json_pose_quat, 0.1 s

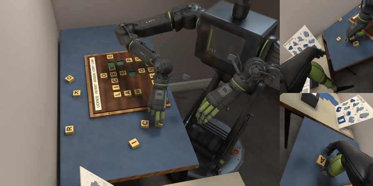R 428 -72 52, 0 0 -100, 86 51 0, 43, tips 15 18 124, 24 75 126, 7 76 125, -10 40 66, -22 39 60. L 403 142 221, 1 0 -100, -87 50 -1, 96, tips 15 12 123, 21 -106 124, 4 -106 125, -13 -107 122, -28 -104 102. Base. Camera 1100 395 1016, -53 -46 -71, -66 75 0
{"right": {"position": [0.428, -0.072, 0.052], "rotation": [0.000, -0.494, -0.869, 0.002], "gripper": 0.043, "thumb": [0.015, 0.018, 0.124], "index": [0.024, 0.075, 0.126], "middle": [0.007, 0.076, 0.125], "ring": [-0.010, 0.040, 0.066], "little": [-0.022, 0.039, 0.060]}, "left": {"position": [0.403, 0.142, 0.221], "rotation": [0.005, -0.502, 0.865, -0.003], "gripper": 0.096, "thumb": [0.015, 0.012, 0.123], "index": [0.021, -0.106, 0.124], "middle": [0.004, -0.106, 0.125], "ring": [-0.013, -0.107, 0.122], "little": [-0.028, -0.104, 0.102]}, "base": [0.000, 0.000, 0.000]}

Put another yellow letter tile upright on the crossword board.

{"right": {"position": [0.430, -0.072, 0.049], "middle": [0.007, 0.075, 0.125], "ring": [-0.010, 0.040, 0.065], "little": [-0.021, 0.039, 0.059]}, "left": {"position": [0.403, 0.142, 0.220]}}
